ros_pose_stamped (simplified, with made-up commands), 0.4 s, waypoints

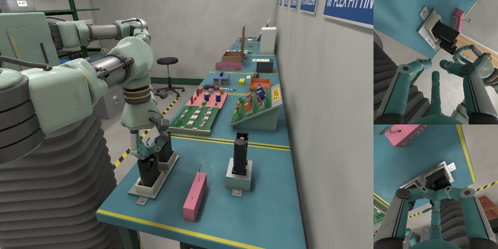R 423 -214 109, 0 0 -100, -99 -16 0, 0, tips 0 -6 132, 6 4 132, -5 4 132. L 391 -28 122, 7 -83 -55, 85 -24 47, 20, tips 0 18 146, 15 -9 147, -15 -9 146. Camera 515 -701 438, 2 89 -46, 100 -6 -5
right_pose: {position: {x: 0.4227, y: -0.2143, z: 0.1088}, orientation: {x: -0.763, y: 0.647, z: -0.001, w: 0.000}}
right_gripper: {position: 0.0000}
right_thumb: {thumb_x: 0.0000, thumb_y: -0.0064, thumb_z: 0.1320}
right_index: {index_x: 0.0062, index_y: 0.0038, index_z: 0.1320}
right_middle: {middle_x: -0.0054, middle_y: 0.0038, middle_z: 0.1318}
left_pose: {position: {x: 0.3910, y: -0.0284, z: 0.1221}, orientation: {x: 0.760, y: 0.444, z: -0.206, w: 0.427}}
left_gripper: {position: 0.0197}
left_thumb: {thumb_x: 0.0000, thumb_y: 0.0179, thumb_z: 0.1464}
left_index: {index_x: 0.0155, index_y: -0.0089, index_z: 0.1467}
left_middle: {middle_x: -0.0154, middle_y: -0.0091, middle_z: 0.1462}

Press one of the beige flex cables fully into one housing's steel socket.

right_pose: {position: {x: 0.4222, y: -0.2142, z: 0.0985}, orientation: {x: -0.763, y: 0.647, z: 0.000, w: 0.000}}
right_gripper: {position: 0.0083}
right_thumb: {thumb_x: 0.0000, thumb_y: 0.0083, thumb_z: 0.1196}
right_index: {index_x: -0.0127, index_y: -0.0072, index_z: 0.1140}
right_middle: {middle_x: 0.0122, middle_y: -0.0069, middle_z: 0.1146}
left_pose: {position: {x: 0.3913, y: -0.0285, z: 0.1219}, orientation: {x: 0.760, y: 0.444, z: -0.206, w: 0.427}}
left_gripper: {position: 0.0201}
left_thumb: {thumb_x: 0.0000, thumb_y: 0.0173, thumb_z: 0.1460}
left_index: {index_x: 0.0154, index_y: -0.0088, index_z: 0.1468}
left_middle: {middle_x: -0.0153, middle_y: -0.0091, middle_z: 0.1459}
